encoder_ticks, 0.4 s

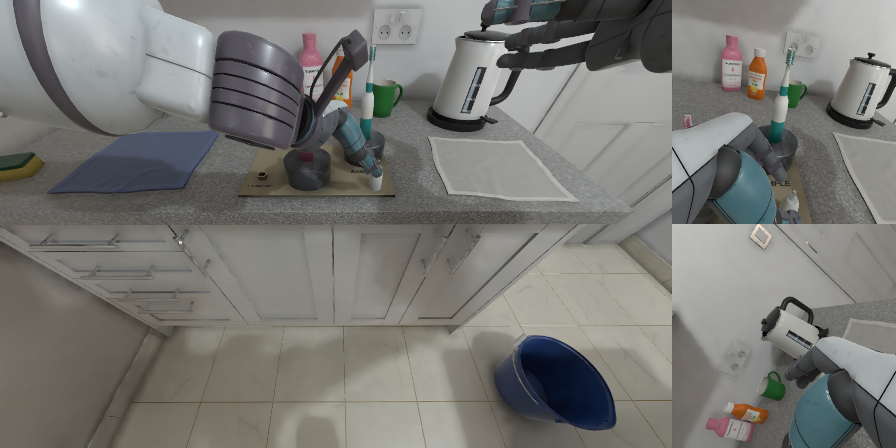R joints 85 56 -11 143 -129 87 -37, 649 -216 263, 65 74 -17, 67 -66 -33, 119, tips 21 -14 152, 30 130 154, 6 130 155. L joints -20 139 63 134 48 -49 140, 645 -55 78, 12 -65 -75, -99 -17 -1, 23, tips 21 -28 153, 22 -88 155, 9 -54 93. Torso joints 270. Base. Camera 260 2 308, 68 2 -73, 2 -100 0
3010,2690,1925,3671,581,3040,1624,119,21,-14,152,30,130,154,6,130,155,1825,3631,2765,3576,2593,1486,3645,23,21,-28,153,22,-88,155,9,-54,93,270,0,0,2048

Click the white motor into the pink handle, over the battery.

3009,2689,1925,3671,581,3039,1624,119,21,-14,152,30,130,154,6,130,155,1747,3636,2804,3573,2545,1449,3648,22,21,-27,153,22,-88,155,9,-54,92,270,0,0,2048
